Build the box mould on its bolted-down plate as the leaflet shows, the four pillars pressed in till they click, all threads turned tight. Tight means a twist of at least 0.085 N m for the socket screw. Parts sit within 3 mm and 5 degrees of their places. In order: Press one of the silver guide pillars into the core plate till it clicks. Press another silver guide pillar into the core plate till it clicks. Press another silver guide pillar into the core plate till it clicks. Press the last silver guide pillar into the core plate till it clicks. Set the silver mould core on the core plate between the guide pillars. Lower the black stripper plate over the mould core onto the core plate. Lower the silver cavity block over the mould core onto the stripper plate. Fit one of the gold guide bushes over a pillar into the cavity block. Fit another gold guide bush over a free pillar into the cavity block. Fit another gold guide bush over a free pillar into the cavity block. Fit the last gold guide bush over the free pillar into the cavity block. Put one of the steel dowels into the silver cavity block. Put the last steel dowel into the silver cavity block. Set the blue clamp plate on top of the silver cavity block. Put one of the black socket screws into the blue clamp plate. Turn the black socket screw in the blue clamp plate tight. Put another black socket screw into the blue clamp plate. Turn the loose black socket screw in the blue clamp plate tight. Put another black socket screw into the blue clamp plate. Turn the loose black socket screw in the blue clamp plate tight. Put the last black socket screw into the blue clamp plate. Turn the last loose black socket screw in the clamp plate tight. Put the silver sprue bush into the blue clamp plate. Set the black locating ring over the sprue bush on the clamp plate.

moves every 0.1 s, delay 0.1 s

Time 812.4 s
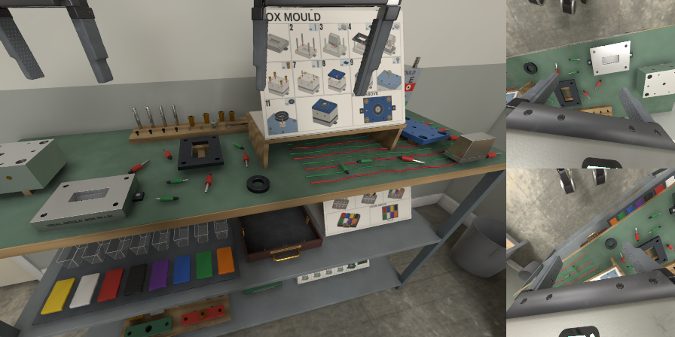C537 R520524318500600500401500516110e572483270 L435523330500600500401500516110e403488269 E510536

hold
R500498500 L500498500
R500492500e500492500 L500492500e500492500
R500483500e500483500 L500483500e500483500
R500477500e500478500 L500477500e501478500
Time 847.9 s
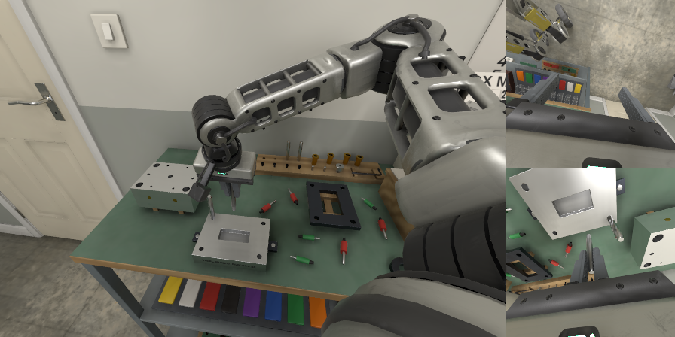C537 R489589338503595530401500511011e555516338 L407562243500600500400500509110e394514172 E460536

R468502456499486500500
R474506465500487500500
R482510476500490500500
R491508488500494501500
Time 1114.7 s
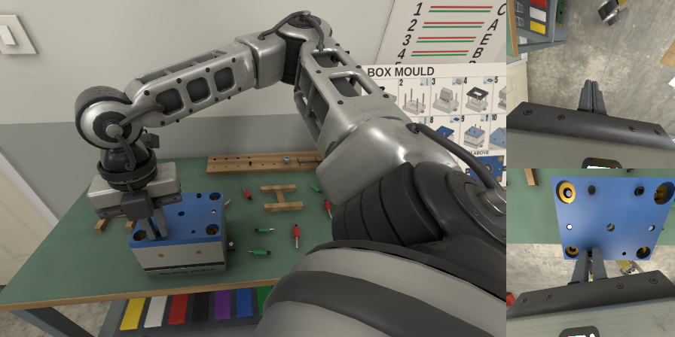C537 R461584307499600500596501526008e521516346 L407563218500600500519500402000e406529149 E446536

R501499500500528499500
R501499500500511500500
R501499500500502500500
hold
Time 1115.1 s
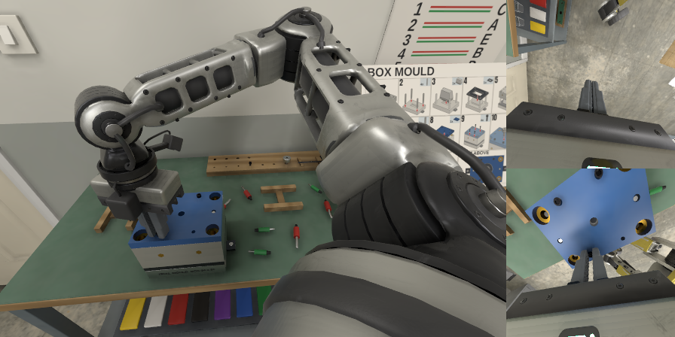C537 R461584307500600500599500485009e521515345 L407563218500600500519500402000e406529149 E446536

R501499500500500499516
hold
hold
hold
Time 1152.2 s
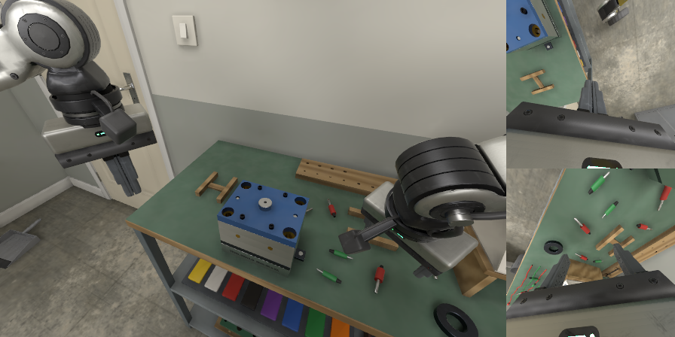C537 R566586302531592524453493588080e614516268 L453564313500600500419500442000e390529284 E511536

R550512475497529503500
R547514475497529503500e524514459
R541519478497529503500
R532526483497529503500
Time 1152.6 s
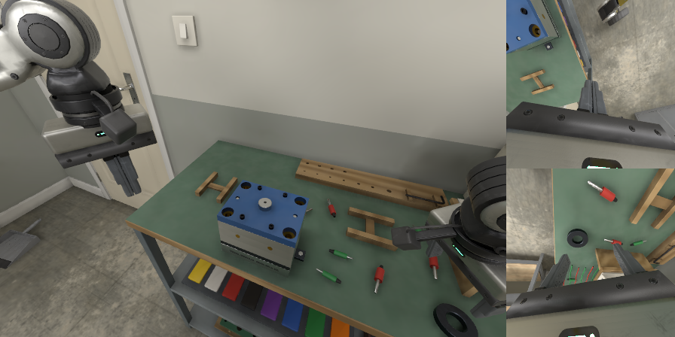C537 R585591293533594508490495599080e627524251 L453564313500600500419500442000e390529284 E511536

R521533488497527502500
R511535493498523502500
R504527496499516502500
R501513498
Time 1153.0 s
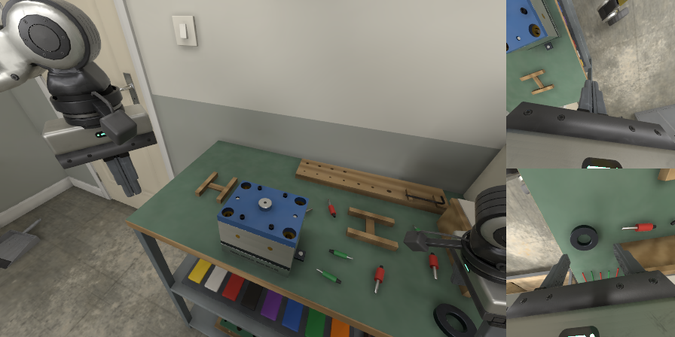C537 R595606287528595491532500595080e630530245 L453564313500600500419500442000e390529284 E511536

R500503500500502500500
hold
hold
hold
R498506497
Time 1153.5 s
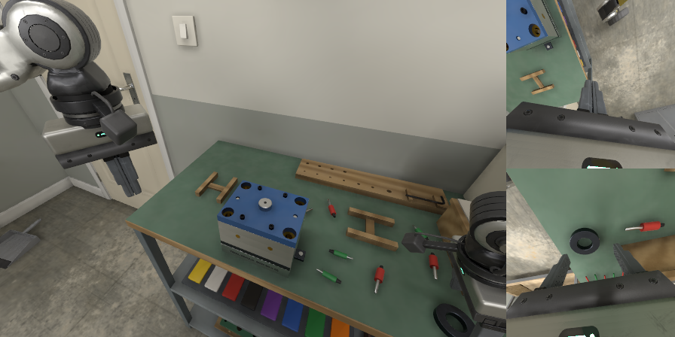C537 R595608287527596489536500593080e630532246 L453564313500600500419500442000e390529284 E511536

R496512495500501500500
R497515495500502500500
R498514498
R499510499
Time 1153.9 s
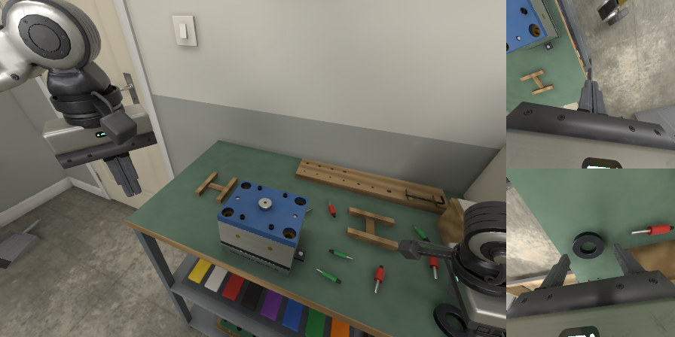C537 R594612285527596489538500593080e630533247 L453564313500600500419500442000e390529284 E511536

R500505500
hold
hold
R500500500500500500460
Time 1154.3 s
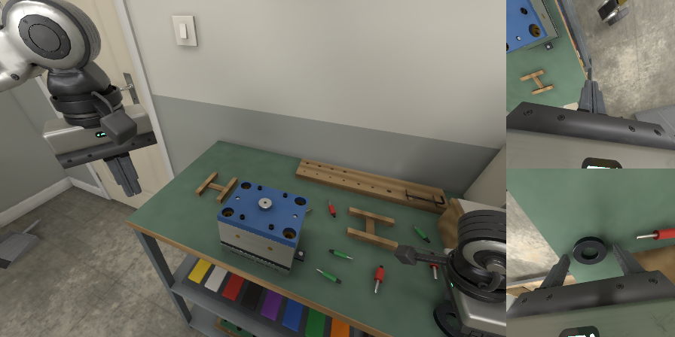C537 R594615285527596489538500593080e630534248 L453564313500600500419500442000e390529284 E511536

R500500500500500500460
R500500500500500500460
R500500500500500500490
R500500500500500500490
R500500500500500500490
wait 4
R500496500
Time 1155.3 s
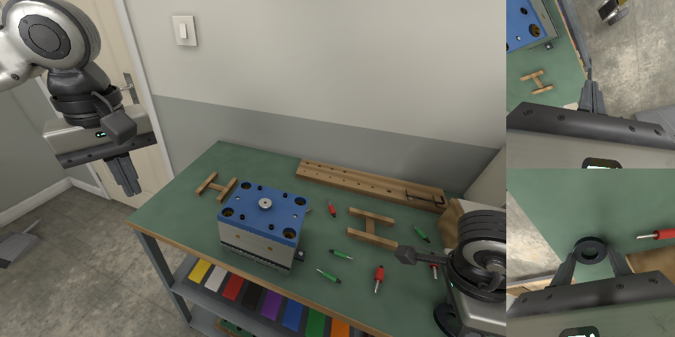C537 R594615285527596489538500593057e630534248 L453564313500600500419500442000e390529284 E511536

R499490500500499500500
R497477502500494500500e500489497
R493465504500488500500e499484498
R482461510500483500500
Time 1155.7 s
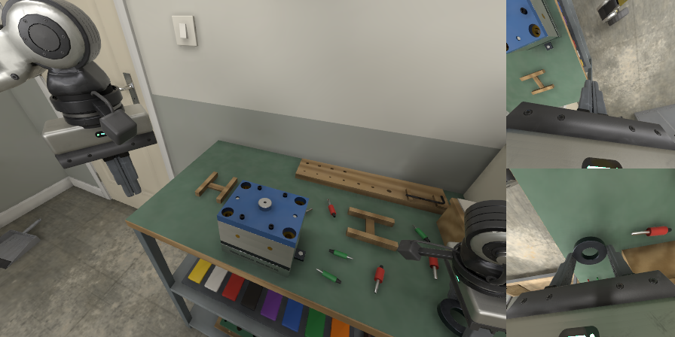C537 R593608286528596491532500595057e630532247 L453564313500600500419500442000e390529284 E511536

R470464516500481500500
R460472521500481499500
R454479524500482500500
R452483525500482500500e469481543
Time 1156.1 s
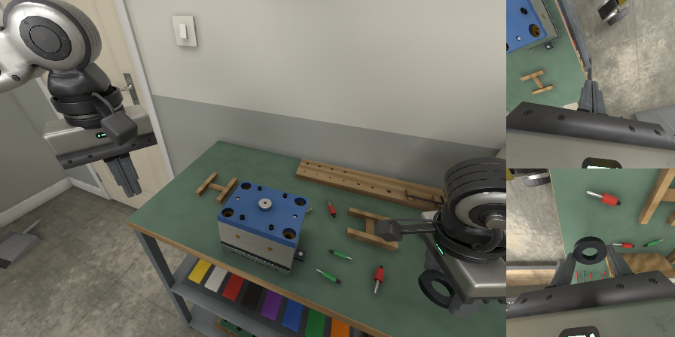C537 R579594292530595499505500600057e625525255 L453564313500600500419500442000e390529284 E511536

R452483524500482500500
R452483524500482500500
R452483525500483501500
R453483525500483501500
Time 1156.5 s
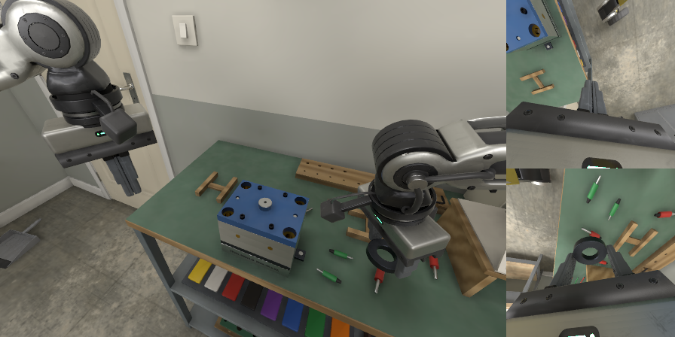C537 R559587302529595506479500598057e610518273 L453563313500600500419500442000e390529284 E511536

R453483524500482500500
R453484524500482500500
R452484525500482500500e460491519
R452483525501482501500
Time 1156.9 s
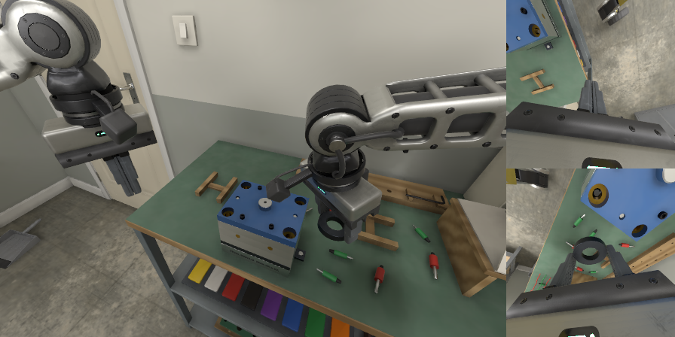C537 R538580313527596513454501589057e594515284 L453564313500600500419500442000e390529284 E511536

R452482524501482501500
R452484524501482500500
R455489524501482500500
R467505518500483500500
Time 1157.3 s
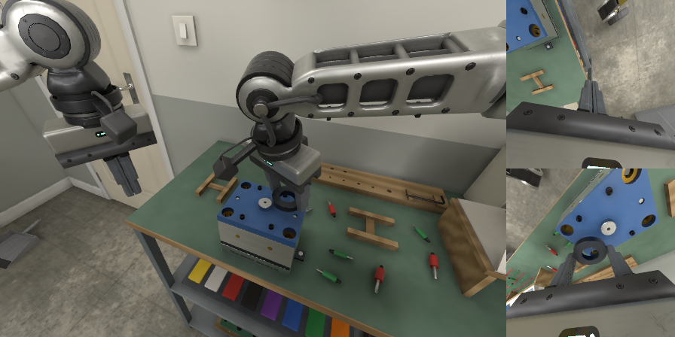C537 R517573323522596520432501573057e576512290 L453564313500600500419500442000e390529284 E511536

R481518511500485501500
R493516505501491501500
R499506501501497500500
hold
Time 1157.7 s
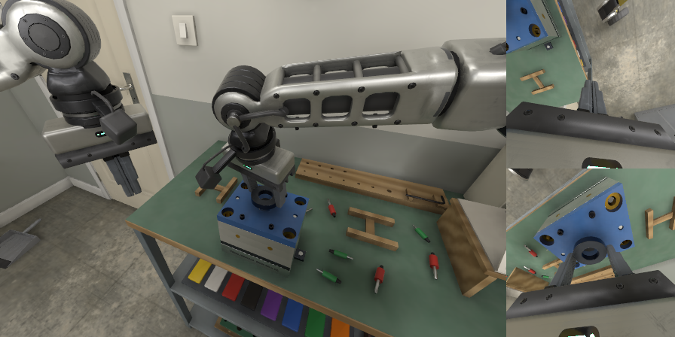C537 R510578326518596523420500561057e568516292 L453564313500600500419500442000e390529284 E511536

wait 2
R500500500
R500502500
R500504500
R500504499
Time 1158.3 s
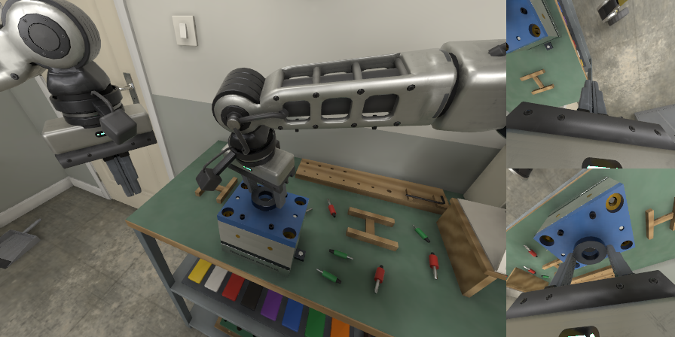C537 R510579326518595524420500560057e568516293 L453564313500600500419500442000e390529284 E511536

R500504499
R500505500
hold
hold
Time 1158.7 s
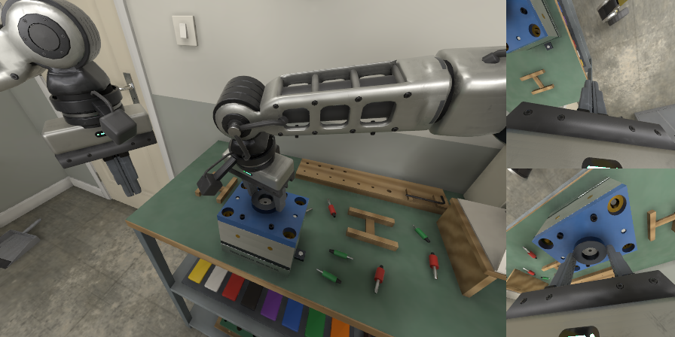C537 R510581326518595524420500560057e568517293 L453564313500600500419500442000e390529284 E511536

hold
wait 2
R500502500
R500505500
R500505499
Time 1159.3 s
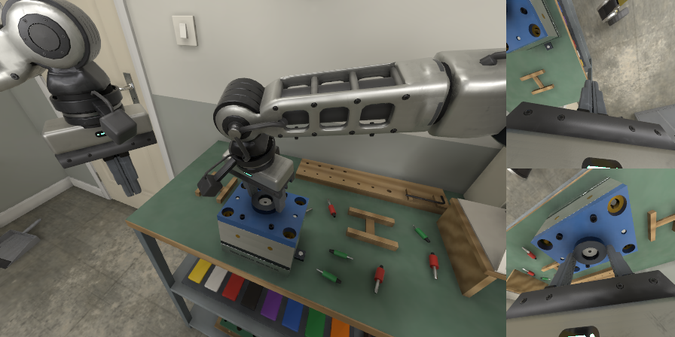C537 R510581326518595524420500561057e568518293 L453564313500600500419500442000e390529284 E511536

R500503500
R500501500
hold
hold
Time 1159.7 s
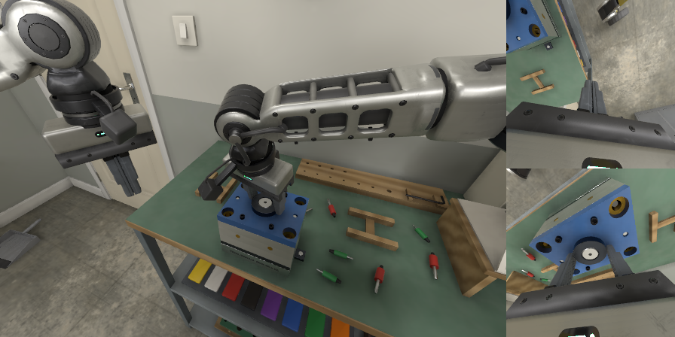C537 R510583326518595524420500560057e568518293 L453564313500600500419500442000e390529284 E511536

R500501500500500500512
hold
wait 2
R500497500 L500500500500500500540
R500491500 L500500500500500500540
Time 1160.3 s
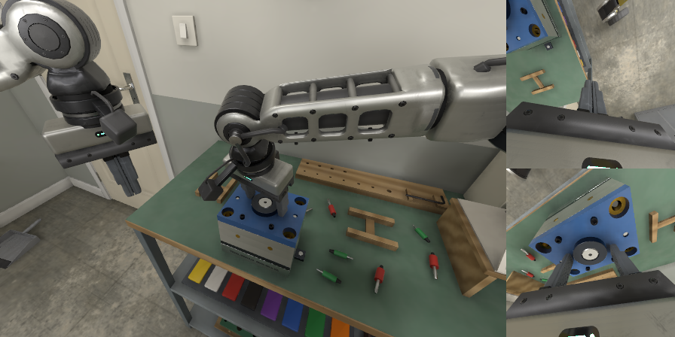C537 R510583326518595524420500560069e568519293 L453564313500600500419500442000e390529284 E511536

R506486497499501501500 L500500500500500500540
R517485491498504502500 L500500500500500500531
R529486484498507503500
R539489479497509504500
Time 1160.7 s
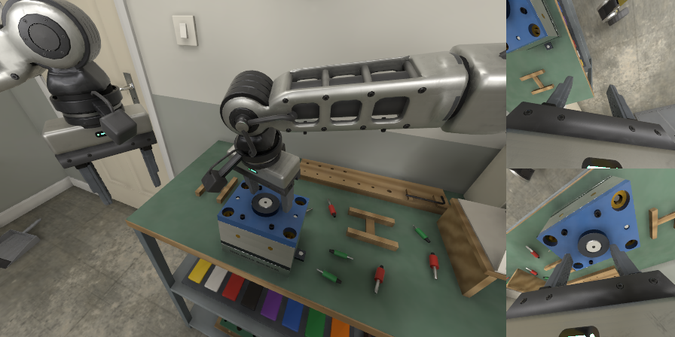C537 R513578325517596522422500562069e572516292 L453564313500600500419500442070e390529284 E511536

R545490476496510504500
R546490476496510504500e548494476
R546491476496510504500
R546491475496509504500
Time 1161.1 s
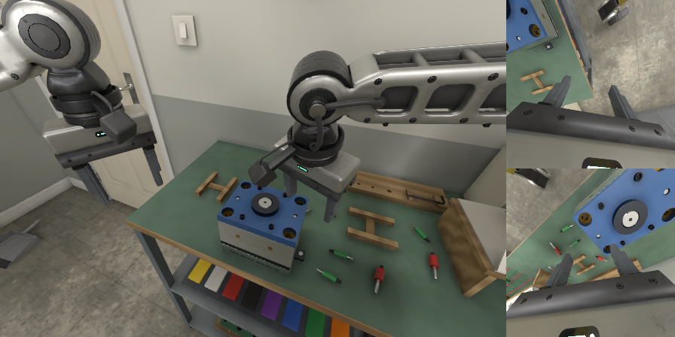C537 R531573316514598516431498573069e592514284 L453564313500600500419500442070e390529284 E511536

R547491475496509504500
R547491476496510504500
R546490476496510504500
R546490476496510504500e537507455
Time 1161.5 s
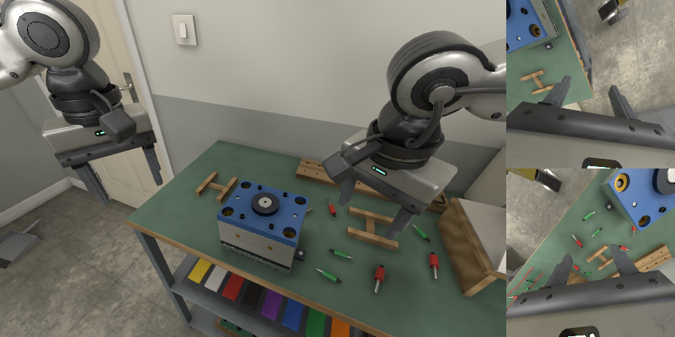C537 R551570306509599509442498581069e611515270 L453563313500600500419500442070e390529284 E511536

R546490476496510504500e532508453
R546491476496509504500e528512452
R542492478497508504500e522514456
R535492482497507503500e516511463
